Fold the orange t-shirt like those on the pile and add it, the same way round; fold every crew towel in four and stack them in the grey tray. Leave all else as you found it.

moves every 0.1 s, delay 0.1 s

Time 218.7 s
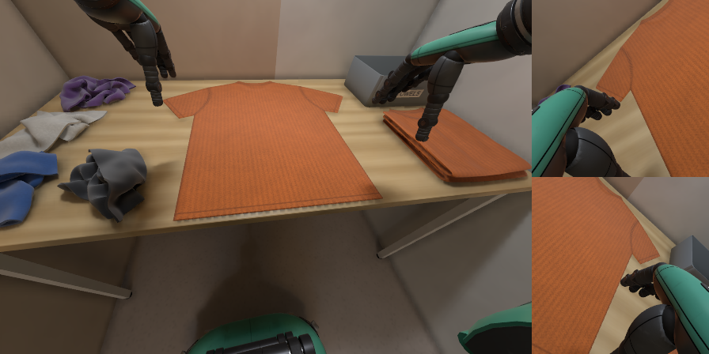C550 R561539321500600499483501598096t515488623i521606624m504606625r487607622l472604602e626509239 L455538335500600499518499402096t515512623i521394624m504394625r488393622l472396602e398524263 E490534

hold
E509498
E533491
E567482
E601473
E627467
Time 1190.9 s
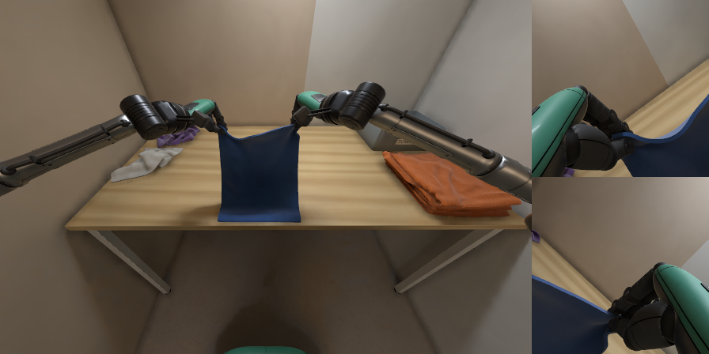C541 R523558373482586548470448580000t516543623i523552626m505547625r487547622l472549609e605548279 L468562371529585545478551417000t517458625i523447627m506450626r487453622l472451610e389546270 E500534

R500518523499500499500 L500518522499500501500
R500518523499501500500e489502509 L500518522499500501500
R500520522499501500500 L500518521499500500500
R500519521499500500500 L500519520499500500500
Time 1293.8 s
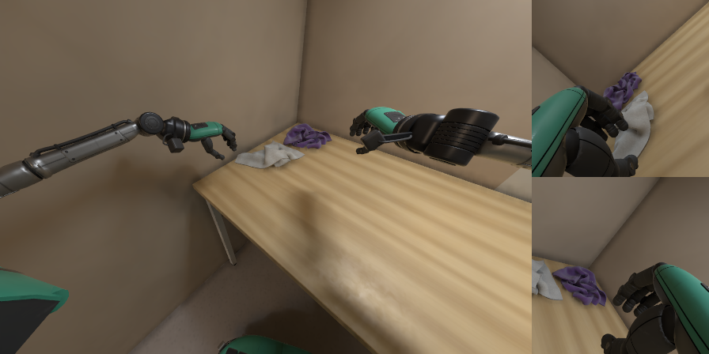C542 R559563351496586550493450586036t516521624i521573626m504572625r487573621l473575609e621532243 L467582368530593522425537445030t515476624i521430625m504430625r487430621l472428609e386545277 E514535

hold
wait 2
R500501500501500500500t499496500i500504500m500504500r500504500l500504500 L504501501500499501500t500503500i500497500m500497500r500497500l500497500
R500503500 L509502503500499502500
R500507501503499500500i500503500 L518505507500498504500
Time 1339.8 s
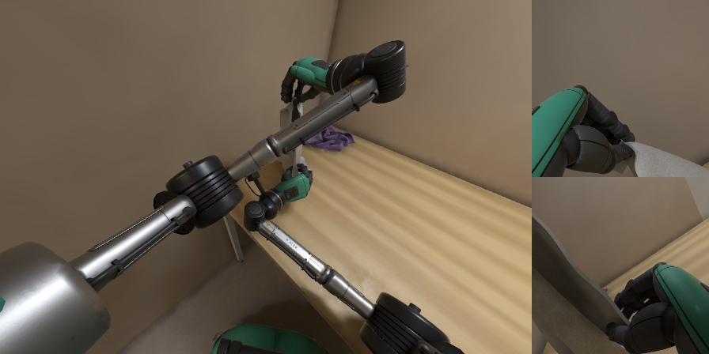C545 R522595355513526596597475494008t515536625i521559625m504559625r487562621l472561609e554598255 L519545366466581548547559434000t512461625i522450626m504449627r487453622l472451609e475556298 E509538

Rt500506500i500495500m500495500r500495500l500495500
Rt500507500i500494500m500495500r500495500l500495500
Rt500508499i500493499m500494499r500495500l500495500
Rt500504499i500491498m500492499r500495500l500495500
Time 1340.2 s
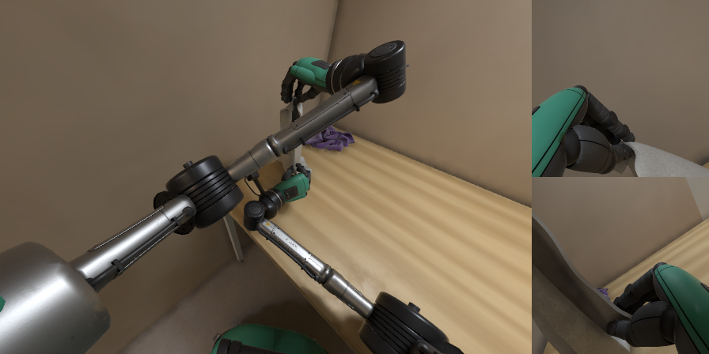C545 R522595355513526596597475494002t515538626i521555627m504555627r487556621l472554609e554598255 L519545366466581548547559434000t512461625i522450626m504449627r487453622l472451609e475556298 E509538

Rt500505498i499493498m500494498r500495500
Rt502524492i498487495m501492496r500494500
Rt504542481i497480491m501489493
Rt507552471i497473486m501485491
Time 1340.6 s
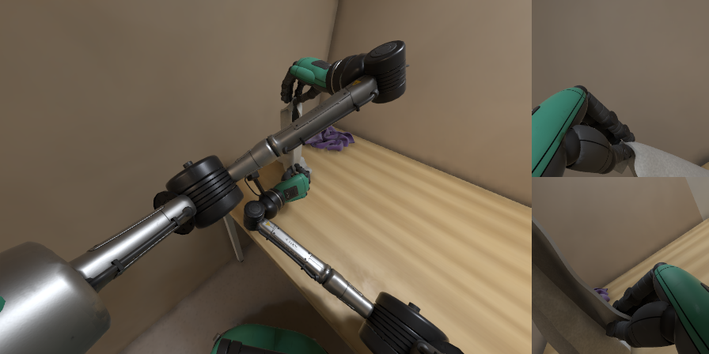C545 R522595355513526596597475494001t515537626i521552626m504554627r487549622l472550609e554598255 L519545366466581548547559434000t512461625i522450626m504449627r487453622l472451609e475556298 E509538

hold
hold
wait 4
L499499499
R501500500500499499500 L499499499500501500500
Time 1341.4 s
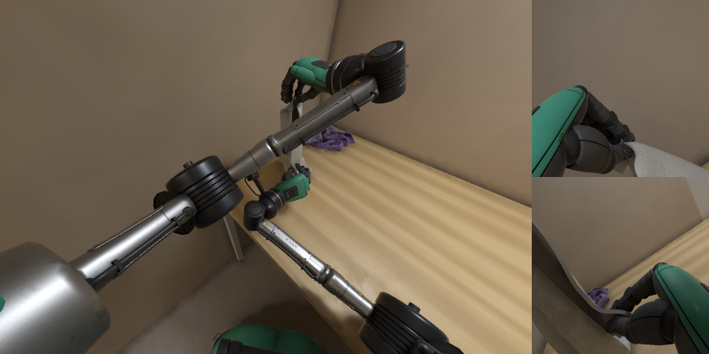C545 R522595355513526596597475494000t517539626i522553626m510555628r487547621l472550609e554598255 L519545366466581548547559434000t512461625i522450626m504449627r487453622l472451609e475556298 E509538

R502500500500499498500 L498500499500502500500
R502499500499498497500l500499500 L498500499500503500500e491501504
R503498500499497497500 L496500499500504500500e487500505
R504498501499496496500 L495499499500505500500e485501506
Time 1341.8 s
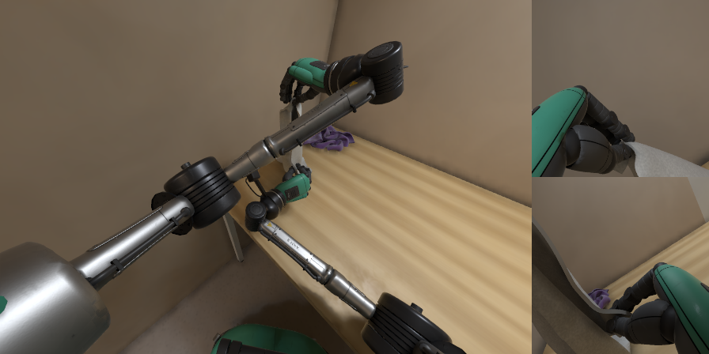C545 R523595355512526596596474495000t517539626i522553626m509555628r487547621l472550609e555598255 L519545366467581549546559433000t512461625i522450626m504449627r487453622l472451609e473557298 E509538

R505498501499496495500 L495499499500506500500e483502505
R505498500498495494500 L494500499500507500500e482504505
R506495501498494493500 L493499499500508500500e480505504
R507495501498493492500 L492500498500509500500
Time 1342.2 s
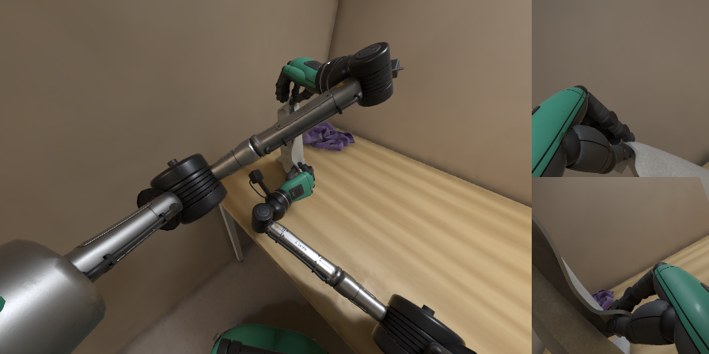C545 R524595355509527596595468500000t517539626i522553626m509555628r487547621l472549609e560598254 L517545365470581551540559430000t512461625i522450626m504449627r487453622l472451609e467557300 E509538

R508493501498493491500 L491498498500511500500
R509492501497492491500 L490498498500512500500
R509490501497492491500e527494499 L490497498500512500500
R509489501497491490500 L489497498500512500500
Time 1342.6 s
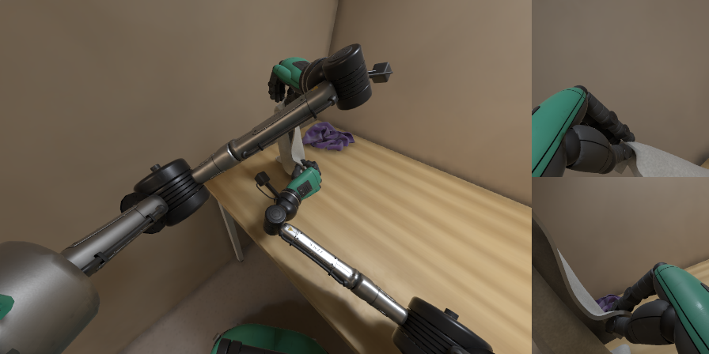C545 R527592356502530595589456512000t517539626i522553626m509555628r487547621l472549609e568598253 L514544365479581555528559425000t512461625i522450626m504449627r487453622l472451609e458561301 E509538

R509488501497491489500 L489497498500513500500
R509488501497491489500 L489497498499513500500i497513494
R508486501497491490500 L490496498499513500500e480511495
R508486501497491490500 L490495499500513500500
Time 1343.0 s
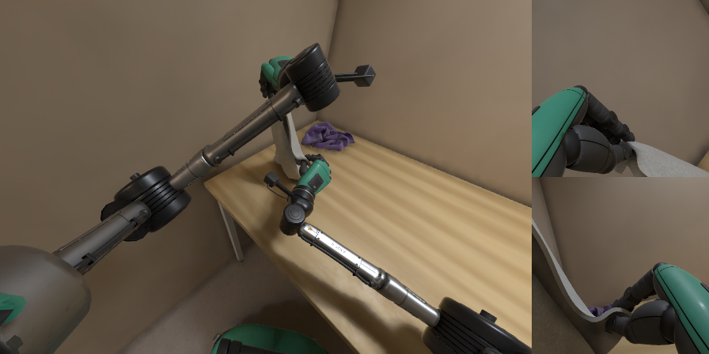C545 R530589356496534594580446524000t517539626i522553626m509555627r487547621l472549609e579595253 L510544364488581558516559421000t512461625i522450626m504449627r487453622l472451609e448565301 E509538

R508485500497491490500 L490495499501513499500t506474489i498516493m501511494
R508485500497491490500 L490495499500513499500t505476491i499515494m501511495
R508484500497491490500 L491495499500513500500
R508483500497491490500 L491495499500513500500i494512495
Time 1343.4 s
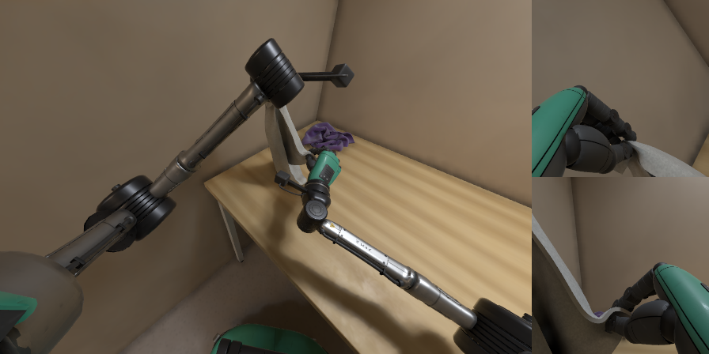C545 R533583357488540591566435537000t517539626i522553626m509555627r487547621l472549609e589590252 L506542364501581559499559419000t513461625i526451625m503449627r487453622l472451609e439569298 E509538

R507483500497491490500 L492495499500513500500
R506482500497491490500m496484491 L492495499500512500500
R506482500496492490500e522480502 L492494499500509500500i497514494
R507480500495493491500 L492493499499507500500
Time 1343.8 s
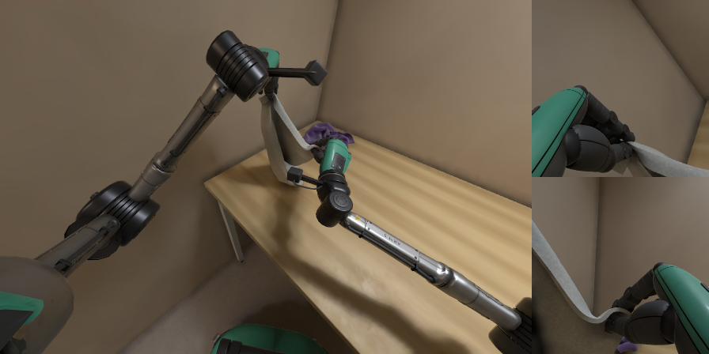C545 R536576356483546587551429548000t517539626i521553626m507555627r487547621l472549609e598584251 L503540363511581558484559421000t513461625i523450626m503449628r487453622l472451609e431570296 E509538

R507478499494493492500 L493492499499505500500
R506475499494493492500m503489494 L493490498499504500500t504475490i494511495
R506474498494493491500 L493489497499504500500
R506472498494493491500 L493488497500504500500
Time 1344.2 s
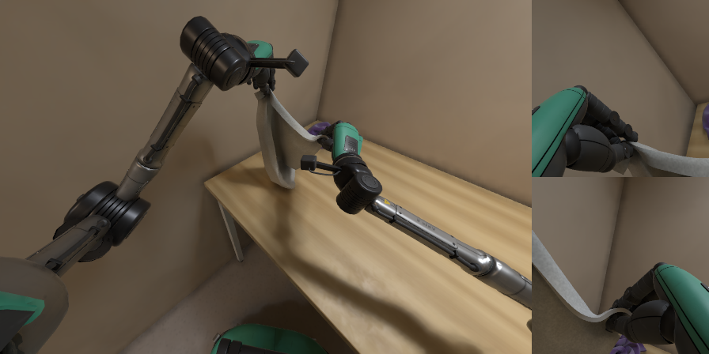C545 R539568356481555581537427558000t517541626i521554627m502549624r487547621l472549609e606576252 L501537363516582556478558422000t514461625i526451625m503449628r487453622l472451609e428569296 E509538

R506469497494493492500e516471504 L494487497500504500500i495512495
R506468496494494492500e515470505 L494487497499504500500
R506466496494494492500e513470505 L494485497499504500500
R506465496494493492500 L494485497499504500500
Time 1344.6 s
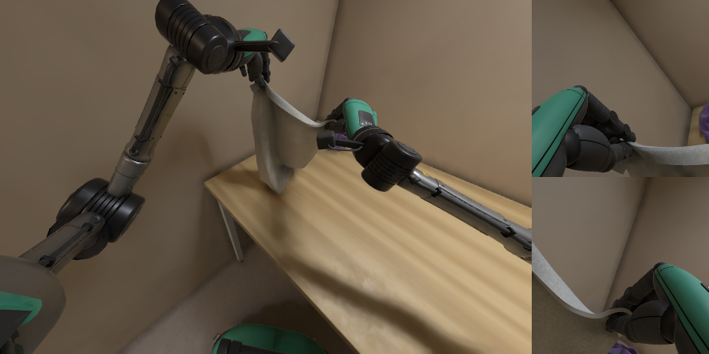C545 R541556355481564575522429567000t517541626i521554627m502549624r487547621l472549609e612564254 L498532361519582554473557423000t513461625i524450625m503449628r487453622l472451609e426567296 E509538

R505462496494493491500 L494483496499505500500i496513494
R505461496494493491500 L495483496499505501500
R504461496494493492500 L495483496499504501500
R504461495494494493500 L496484496499504500500
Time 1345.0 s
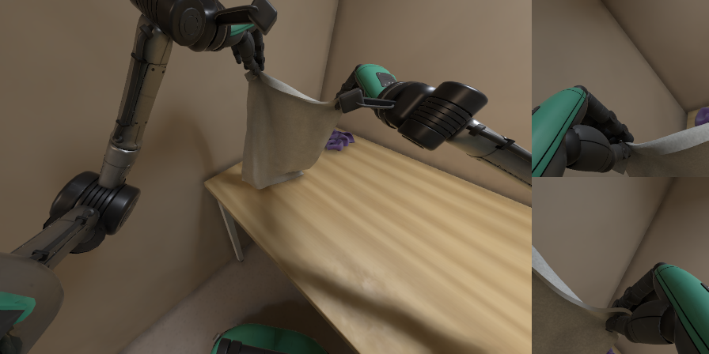C545 R543543353483571568509432573000t517541626i521554627m502549624r487547621l472549609e616553256 L496526360521583552469556424000t511460625i521450626m503449628r487453622l472451609e425563298 E509538

R503464495494494493500 L497485496499504500500
R502466496495495494500 L498485496500503500500
R502470497496495494500e498479507 L498486497500503500500
R502473497496496495500 L498488497
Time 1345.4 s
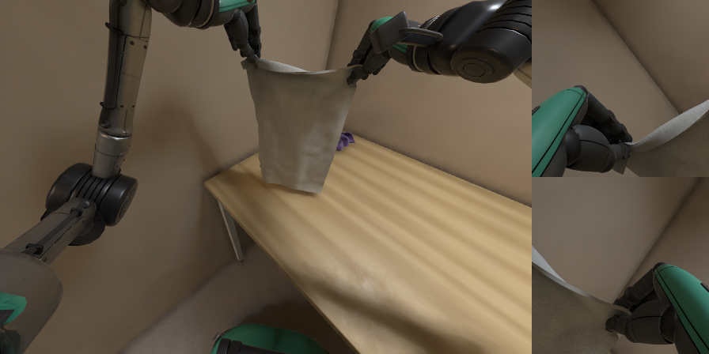C545 R545529351485578560495438579000t517541626i521554627m502548624r487547621l472549609e616544259 L495520358524583550464555425000t510460625i519449626m503449628r487453622l472451609e425560299 E509538

R502477497497497496500 L499489497499502500500
R501480497497497497500 L499491498
R501484498498497497500 L499493499500502500500
R500487498498498497500 L499494499
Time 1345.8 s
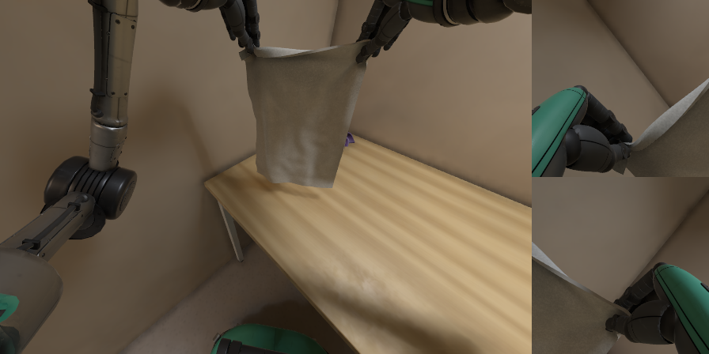C545 R546519350487582556487443581000t518541626i521554627m502548624r487547621l472549609e615537262 L494515357525584549462555425000t510460625i519449626m503449628r487453622l472451609e426557301 E509538

R500491498 L500496499500501500500
R500494499 L500497499
hold
hold
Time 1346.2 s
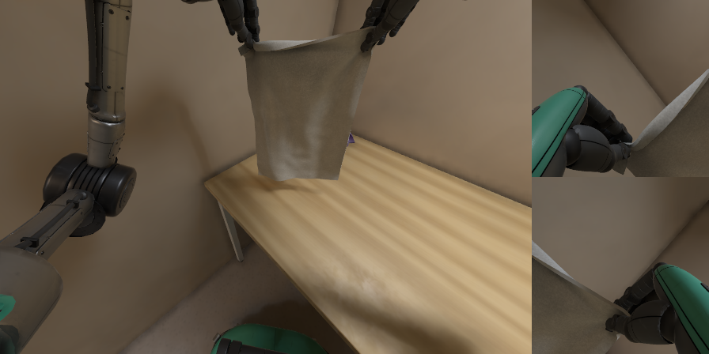C545 R546514349489584553483445582000t518541626i521554627m502548624r487547621l472549609e614535263 L494513357526584548461555426000t511460625i519449626m503449628r487453622l472451609e426556301 E509538

hold
hold
E498500
E487495
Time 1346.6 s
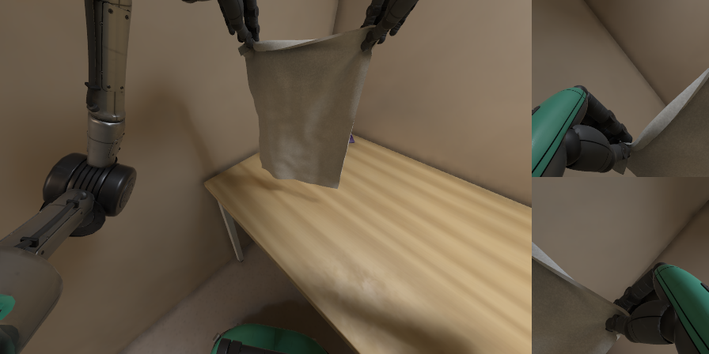C545 R546514349489584554483445582000t518541626i521554627m502548624r487547621l472549609e614535263 L494513357526584548461555426000t511460625i519449626m503449628r487453622l472451609e426556301 E509538

E471489
E462485
E469488
hold
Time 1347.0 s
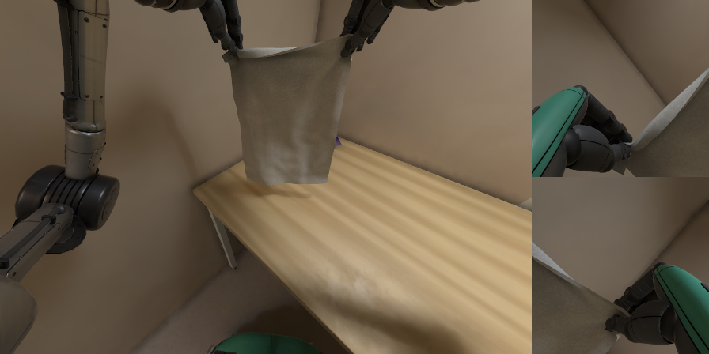C543 R535514352484584552476445580000t518541626i521554627m502548624r487547621l472549609e610535272 L483514356522584550467555423000t511460625i519449626m503449628r487453622l472451609e420556294 E504536

hold
hold
hold
hold
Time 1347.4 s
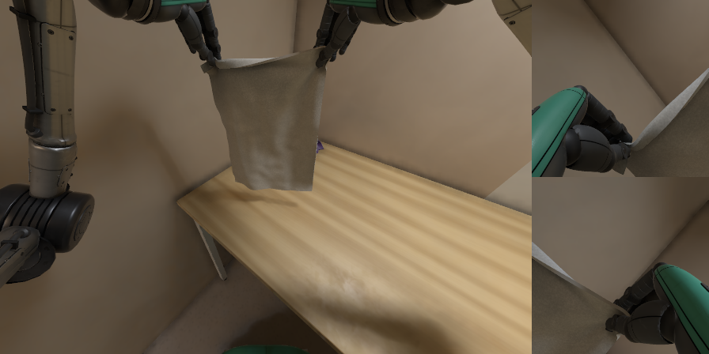C542 R528515354481584551472445579000t518541626i521554627m502548624r487547621l472549609e607536279 L475514354519584551472555421000t511460625i519449626m503449628r487453622l472451609e416557289 E500535

hold
hold
hold
hold
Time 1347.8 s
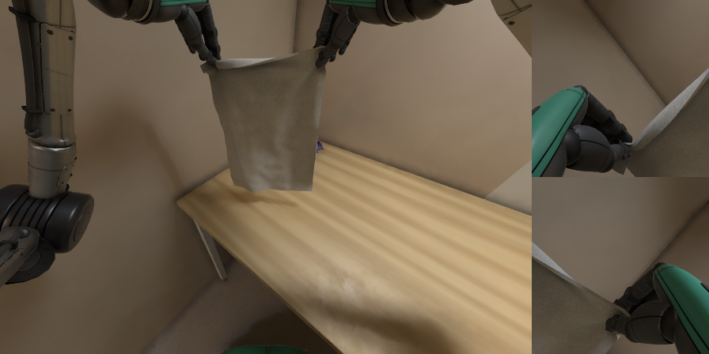C542 R528515354481584551471445579000t518541626i521554627m502548624r487547621l472549609e607536279 L475514354519584551472555421000t511460625i519449626m503449628r487453622l472451609e416557289 E500534

hold
hold
hold
hold
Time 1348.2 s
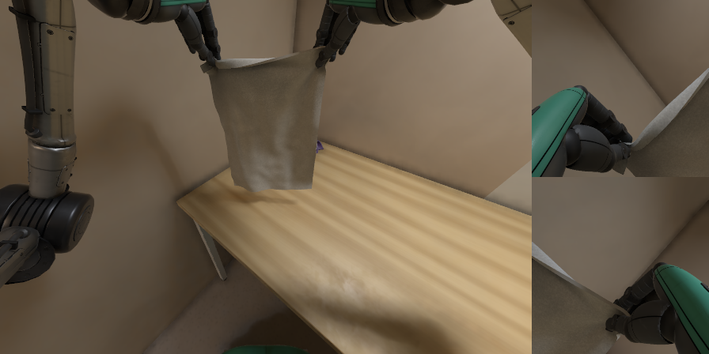C542 R527515354481584551471445579000t518541626i521554627m502548624r487547621l472549609e607536279 L475514354519584551472555421000t511460625i519449626m503449628r487453622l472451609e416557289 E500534

hold
hold
hold
hold
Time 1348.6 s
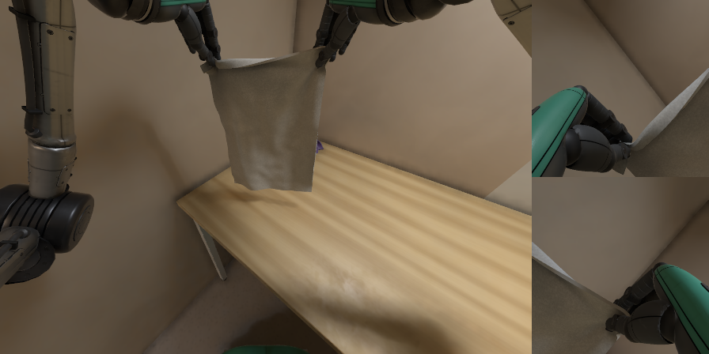C542 R527515354481584551471445579000t518541626i521554627m502548624r487547621l472549609e607536279 L475514354519584551472555421000t511460625i519449626m503449628r487453622l472451609e416557289 E500534

hold
hold
hold
hold
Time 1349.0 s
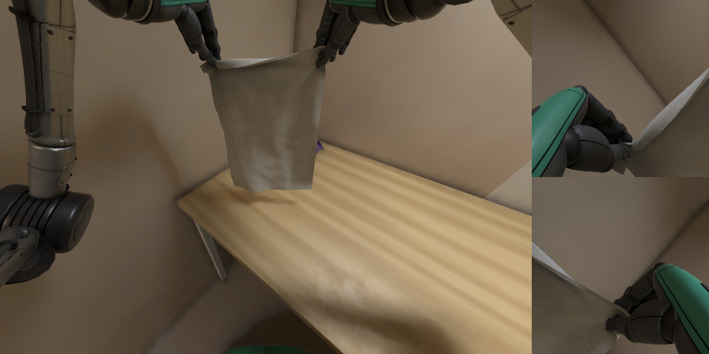C542 R527515354481584551471445579000t518541626i521554627m502548624r487547621l472549609e607536279 L475514354519584551472555421000t511460625i519449626m503449628r487453622l472451609e416557289 E500534

hold
hold
hold
hold
